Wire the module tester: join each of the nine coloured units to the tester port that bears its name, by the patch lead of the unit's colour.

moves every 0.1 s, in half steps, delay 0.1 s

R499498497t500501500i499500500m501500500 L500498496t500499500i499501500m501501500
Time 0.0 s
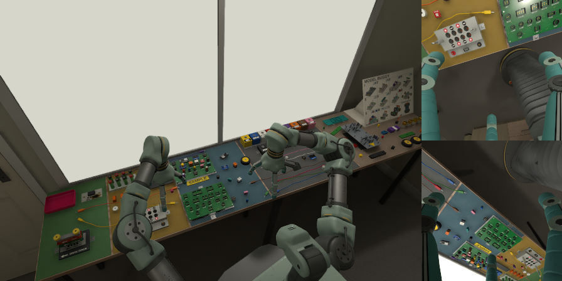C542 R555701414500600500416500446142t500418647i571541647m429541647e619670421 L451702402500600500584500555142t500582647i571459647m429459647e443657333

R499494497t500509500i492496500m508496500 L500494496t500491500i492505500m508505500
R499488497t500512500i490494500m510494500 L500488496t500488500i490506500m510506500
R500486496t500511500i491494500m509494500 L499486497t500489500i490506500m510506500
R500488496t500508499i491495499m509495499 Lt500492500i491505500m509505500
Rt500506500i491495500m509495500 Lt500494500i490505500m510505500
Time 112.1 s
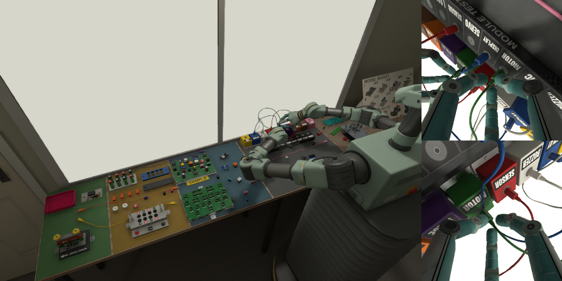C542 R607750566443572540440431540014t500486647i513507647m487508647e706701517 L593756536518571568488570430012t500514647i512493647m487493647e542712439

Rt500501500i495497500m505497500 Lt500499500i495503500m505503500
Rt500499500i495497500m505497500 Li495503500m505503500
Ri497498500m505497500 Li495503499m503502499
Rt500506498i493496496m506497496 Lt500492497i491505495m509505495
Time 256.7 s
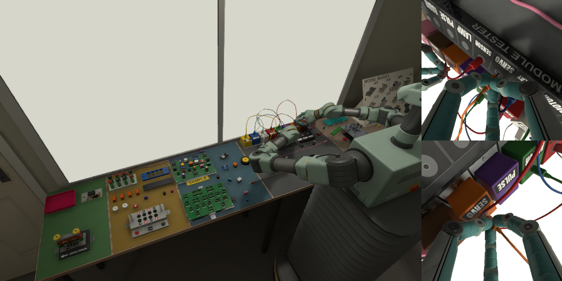C542 R635753576444568547448427545005t500492644i511504645m489504645e730702518 L612759543520571568482571432002t500505643i511497646m489496645e553714451

hold
hold
hold
R501508498t500505497i471492479m529491479 L499508497t500493496i481508489m518508489
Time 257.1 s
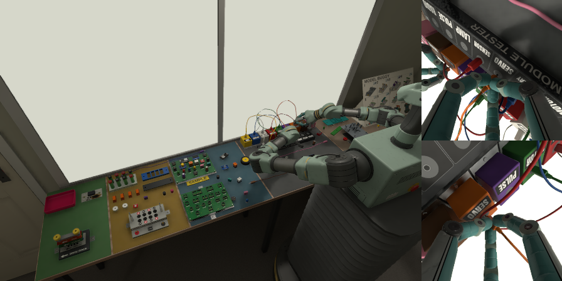C542 R635754576444568547448427545005t500492644i511504645m489504645e730703518 L612759543520571568481571432002t500505643i511497646m489496645e553715451

R501512498t500507497i469491477m531490477 L501512498
R501514498 L499514497
R501512498t500507497m530491478 L499512497
R498508499t500506497 L498508499
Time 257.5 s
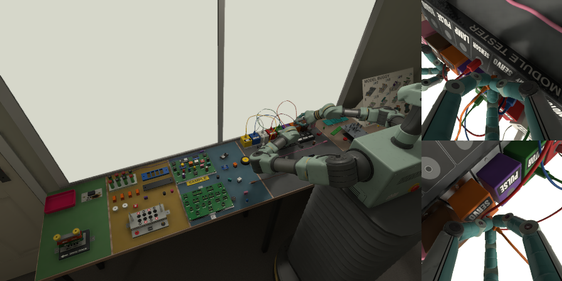C542 R635754576444568547448427544003t500494643i510503645m489504645e730703517 L612760543520570568481571432002t500504642i511497646m490496645e554715451

R498502499t500504498i478491485m524492485 L498502499t500494497
Rt500501500i491498496m509497496 Lt500499499i486505492m513506493
Rt500499500i501500500m499500500 Lt500507502i496499498m503500498
Rt500498500i501501500m498501500 Lt500513504i503495501m496496501
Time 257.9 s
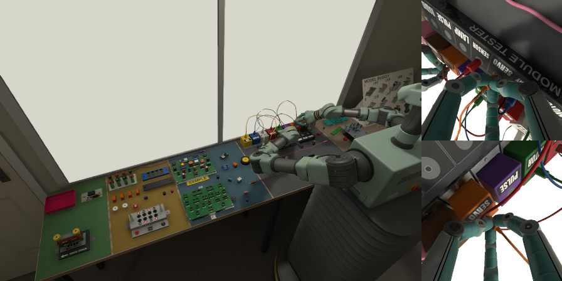C542 R635754576444568547448427545004t500494643i511504645m489504645e730703517 L612760543520571568481571432003t500505643i512497646m489496646e554715451

Rt500496500i502501500m498501500 L499502497t500513504i504494501m495495501
Li504494501m495496501
Lt500503501i503496500m496498501
Ri501501499 Lt500502501i501499500m497499501
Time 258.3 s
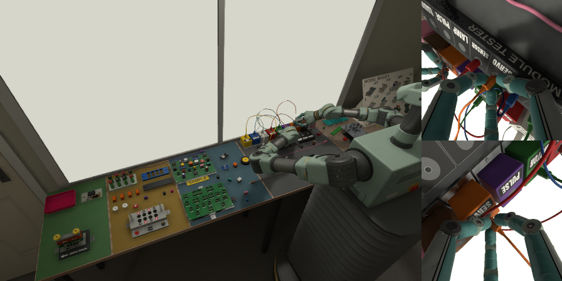C542 R635755577445569547448427545010t500490643i514505645m487505645e730703517 L612761543520571568482571432019t500516646i515491647m485490646e554715451

R502492497 L499496497
R499482497i500501500 L501482498t500503501i499501500m498500500
R499470497e498480508 L500470500
R498466499t500497501i500501501m500501500 L502466501500500500500m499501500
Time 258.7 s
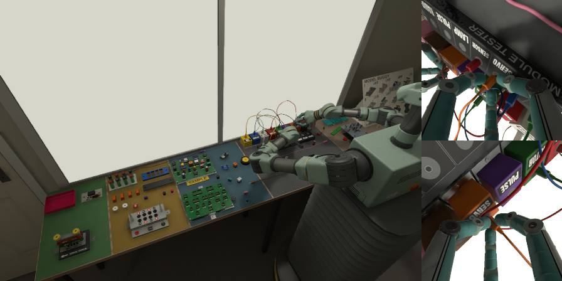C542 R635754576445569547448427545011t500490643i514506645m486506645e730703517 L612760543520571568482571431021t500518647i516490647m483490647e554715451

R499474497 L500472500t500499500m501501500
R499484497t500495502i501502501m499502501 Lt500499500m502501500
Rt500496502m498502501 L501490498
Rt500496502i501502501m498502501
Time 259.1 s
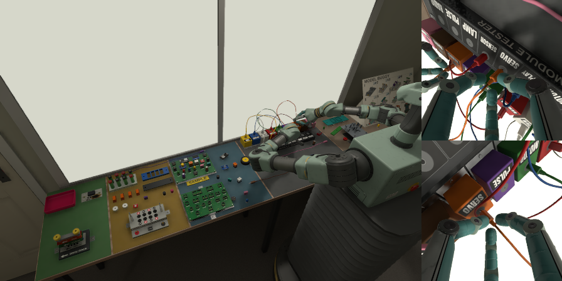C542 R635750577445569547448427545014t500486645i514507646m486507646e730700518 L612756543520571568482570431020t500518647i515491647m483491647e553713452

Rt500501502i497499501m503500501 Lt500495500i496503500m504502500
Rt500503501m504499501 Lt500494500m505503500
Rt500505500i496498500m504498500 Lt500494500i496503500m505503500
Rt500506500i495497500m505497500 Lt500494500i495503500m505503500
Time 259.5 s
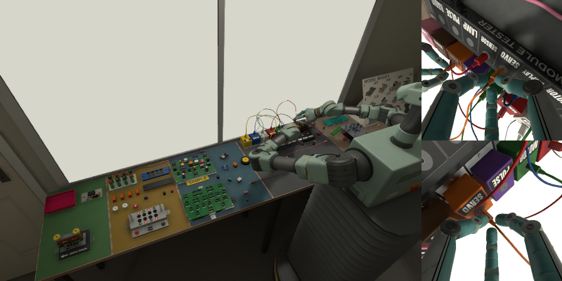C542 R635750577445569547448427545013t500486647i513507647m488507647e730700518 L612756544520571568482570431012t500514647i512493647m487493647e553713452

Rt500503500i495497500m505497500 Lt500494500i495503500m505503500
Rt500499500i495498500m505497500 Lt500494500i495503500m505503500
Rm505497499 Lt500500499i494503499m506503499
Rt500507497i492496495m507496495 Li494503499m502501499
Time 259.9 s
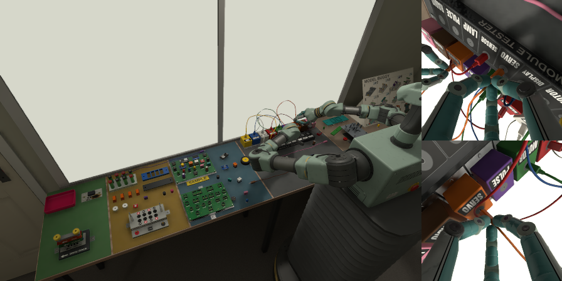C542 R635750577445569547448427545006t500488647i509505648m491505648e730700518 L613756543520571568482570431002t500508647i509495648m491495648e553713452

Rt500510496i490494493m510495493 Lt500492496i491505494m510505494
Rt500510496i489494493m511494493
Rt500506498i491496495m509496495 L499500497
R500502496t500503499i493497497m507497497 L499504497i492505495m509505495
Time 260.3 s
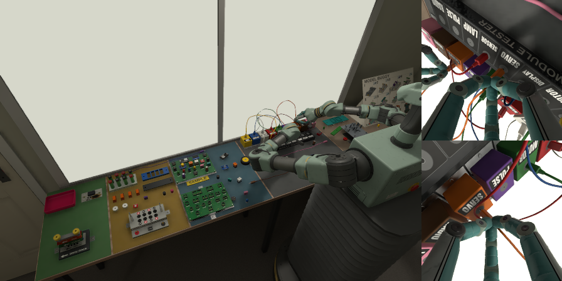C542 R635750577445569547448427545000t500493645i508503646m493503646e730700518 L612756543520571568482570431000t500506646i507495647m492496647e553713452

R500506496 L500506496
R504510493t500503498i493497496 L500508493
R507512492t500504498m507496496 L497512489
R507516492i493496496 L497518489
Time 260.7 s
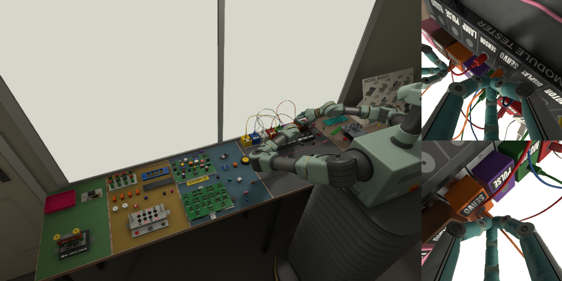C542 R635751576444568547448427545000t500493645i507504646m494504646e731700518 L612756543520571568482571432000t500505646i507495647m493495647e553713452

R507522492t500505498i492495495m508495495 L498520492i492506495m508506495e501504498
R504528493i491494494m509494494 L499526495t500494497i491507494m509507494
R503534495t500506497i490493493m510492493 L499528497t500493496i490508493m511508493
Ri489492493m511492493 L501526498t500492496i489508493m512509493
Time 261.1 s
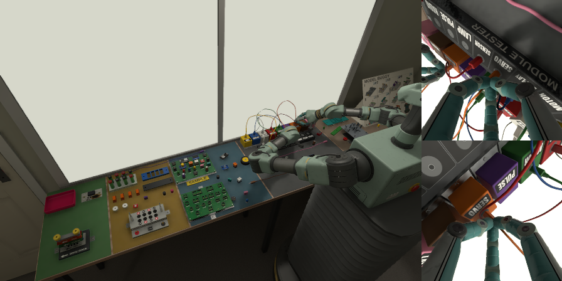C542 R636753576444568548449426544000t500495645i507506646m493506646e732702517 L612758542520570569482571432000t500505646i507494647m493494647e553714451

Rt500506496i487491492m512490492 Lt500492496i488510492m513510492
Rt500504498i490492494m510491494 Lt500492496i486511491m514511491
R499524497t500499501i496495498m504495498 Lt500494497i489510493m511510493
Lt500499500i495506497m505506497
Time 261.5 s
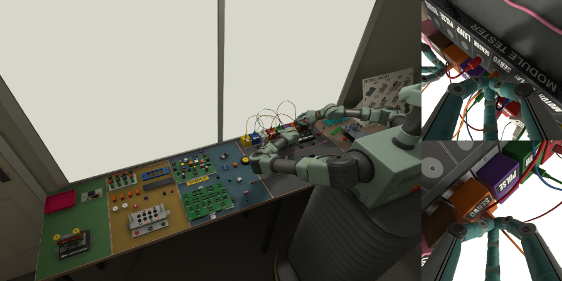C542 R636753575444567548449426544000t500496644i507507646m493507646e731703517 L612759542520569569482572433000t500503645i507493647m493493647e553714450

hold
R499520497 L502518501t500499499
R498512499t500508495i487488491m514488490 L502512501t500496498i493508495m508508495
R498506499t500506496i489490492m512489492 L502506501t500498498i494507496m506508496
R498502499t500496499i498495496m503495496 L502502501t500506500i501503498m499503498
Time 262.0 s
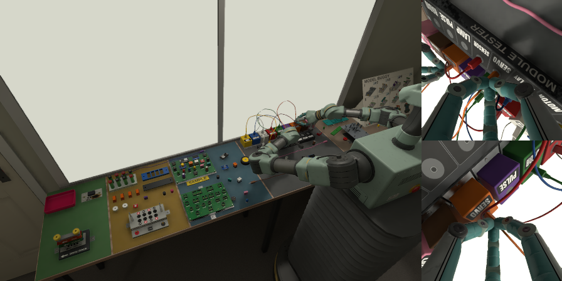C542 R636753575444567548449426544000t500496644i506507647m493507647e731703517 L612759542520570569482572433000t500503646i507492647m493492647e553714450

R501500498t500486502i508502499m493501499 L500500500t500514501i509499499m491499499
R502500497t500484502i511504500m489504500 L501498498t500516501i511497500m489497500
R501496494i513505501m488505501 L501494498i512496501m487496501
Rt500494501i511504502m491504502 L502490497i509496501m490496501
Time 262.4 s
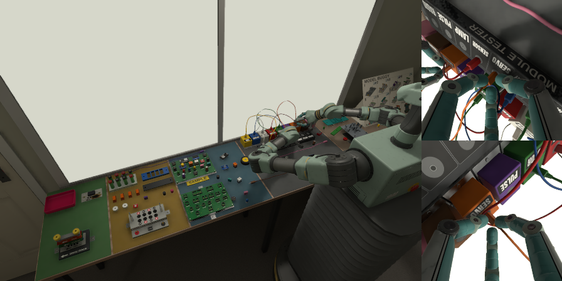C542 R636754576444569547448427545017t500483646i513508645m486508646e731702517 L612759542520571568482570431017t500517646i514491646m487492646e552714450

R505484491i504502501m497502501 L500484493i503498500m492497500
R513478487i500500501 L498478485
R521464480m501499500 L493466473i499501500m497499500
R532450470499500497500 L491454462499500502500
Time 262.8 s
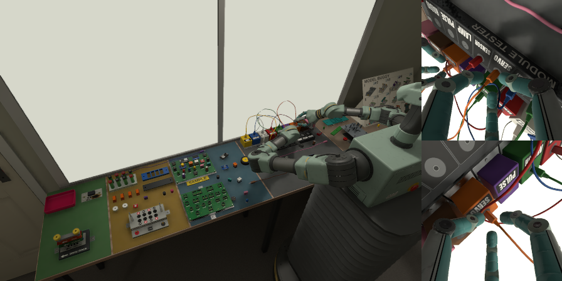C542 R637751575445569547448427545028t500479647i520511647m481511647e733701517 L612757541520571568482570432029t500521646i519489646m478488646e552713450

R543432460499496495500 L485438447495502504500m502501500
R554416449497494489500 L483422436492504505500m504501500
R558414439497488482500 L477414425488508509500
R551426431496484472500 L467418419482512515500
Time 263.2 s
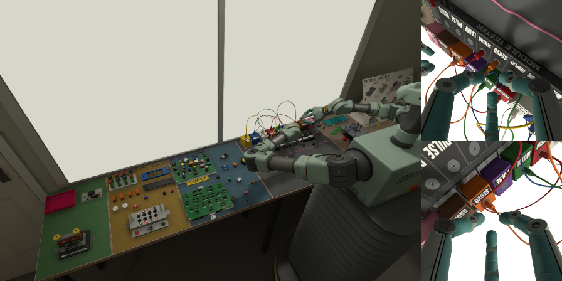C542 R644741569446571546445429544026t500479647i519511647m482510647e741696517 L609747533519573566480568430027t500521646i519490646m480489646e546708448

R536450428493478465500 L460438420476516520500
R519476430492476460500 L453462427472518523500
R509496435493474458500 L450484437468520525500
R502504438493474458500e456454522 L448496443468520525500
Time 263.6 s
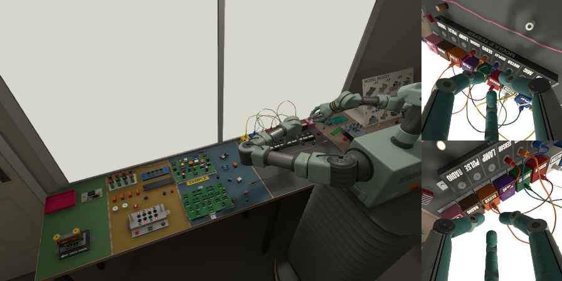C542 R650733557456581538428443539026t500479647i519511647m482510647e745685518 L603738520516582555467557425026t500521646i519490646m481489646e538695446

R502508438493474458500 L450500444466522526500
R501506437493474458500 L452502445467520527500
R503506437493474458500 L453502443467520527500
R502506438493474458500 L452502445467520527500
